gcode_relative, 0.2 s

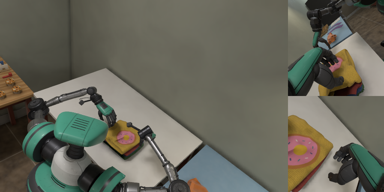R 511 -136 129, -2 5 -100, 99 12 -1, 43, tips 15 17 124, 21 75 126, 4 75 126, -12 76 122, -28 77 109. L 446 100 164, -2 -28 -96, 8 96 -28, 43, tips 15 -18 124, 21 -75 125, 4 -77 125, -12 -76 122, -28 -77 109. Base. Camera -355 -477 1197, 71 33 -61, 54 -82 18

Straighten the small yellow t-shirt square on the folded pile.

T1 G91 G1 X11.0 Y16.5 Z15.5 A-1.3 B0.4 C7.8 S28.3
T1 M100 (thumb) 0.5 6.0 -1.0
T1 M100 (index) 0.0 -3.6 -0.5
T1 M100 (middle) 0.0 -1.3 -0.5
T2 G91 G1 X-1.7 Y-1.5 Z-1.3 A0.4 B0.1 C0.0 S29.5
T2 M100 (thumb) 0.5 -7.4 -0.8
T2 M100 (index) 0.0 4.2 -0.9
T2 M100 (middle) 0.0 2.0 -0.8
